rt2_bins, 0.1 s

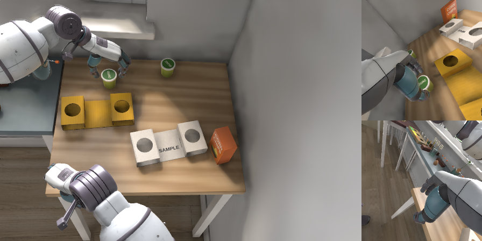R 325 63 56, 1 -1 -100, 39 92 0, 74, tips 22 11 153, 30 105 154, 6 106 154. L 758 119 73, 0 0 -100, -47 88 0, 65, tips 22 -16 153, 30 -101 155, 6 -102 155. Base. Camera 74 -228 1051, 52 5 -86, 29 -95 12

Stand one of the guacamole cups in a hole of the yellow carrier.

0 128 128 128 128 128 128 96 128 128 128 128 128 128 128 128 128 128 128 125 128 128 128 135 128 125 128 128 131 128 128 131 128 128 128 128
